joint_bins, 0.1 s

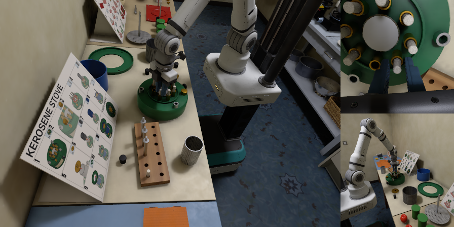R joints -24 24 115 0 40 -5, 486 193 114, 0 0 -100, -50 87 0, 22. Torso joints 474. Base. Camera 683 846 722, -25 -63 -73, -96 23 13

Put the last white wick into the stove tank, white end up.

128 127 128 128 129 128 52 128 128 128 128
